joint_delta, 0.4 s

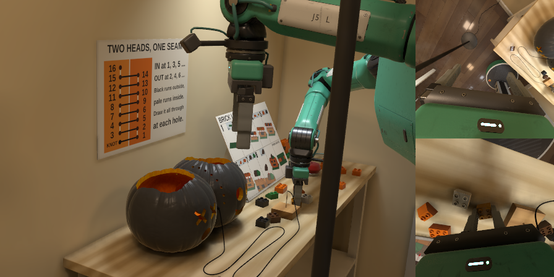R joints 45 72 -91 134 -132 70 75, 304 -308 779, 0 0 -100, 9 100 0, 30. L joints 118 64 -106 97 104 -98 33, 566 418 1163, 0 0 -100, 0 -100 0, 110. Torso joints 668. Base. Camera 636 1219 1345, -2 -97 -24, -100 1 5

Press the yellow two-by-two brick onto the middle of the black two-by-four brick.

R510516510519519512494490 B500500500
